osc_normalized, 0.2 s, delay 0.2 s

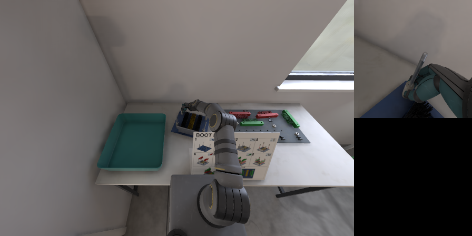R 687 112 45, 0 44 -90, 100 -1 0, 13, tips 12 26 105, 20 52 105, 5 51 105. Base. Head 0 50. Camera 17 159 749, 64 0 -77, 0 -100 0

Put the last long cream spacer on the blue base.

[-0.003, 0.001, 0.000, 0.000, 0.000, 0.000, 0.55, -0.001, -0.012, 0.002, 0.001, 0.011, 0.002, 0.000, 0.014, 0.001, 0.000, 0.000, 0.000, 0.000, 0.000]
